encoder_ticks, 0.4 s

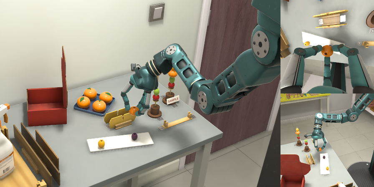R joints 0 30 68 51 -80 118, 568 124 115, -3 26 -96, -43 -88 -22, 31, tips 0 -24 152, 21 12 152, -20 12 152. Torso joints 726. Camera -673 700 1047, 76 -36 -54, -39 -92 7
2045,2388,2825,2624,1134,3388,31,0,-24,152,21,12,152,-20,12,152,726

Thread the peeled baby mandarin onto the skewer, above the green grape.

2099,2409,2952,2527,1151,3609,16,0,-18,150,12,8,149,-13,8,149,726
